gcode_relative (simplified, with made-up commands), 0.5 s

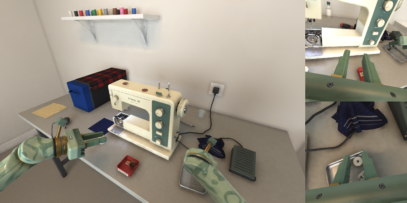R 632 -48 31, 68 -15 -72, -21 -98 0, 24. L 510 352 157, 79 -55 -27, -57 -82 0, 27. Base. Head 19 29. Camera 190 29 551, 83 28 -49, 32 -95 0

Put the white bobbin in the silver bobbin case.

T1 G91 G1 X0.0 Y0.2 Z-4.2
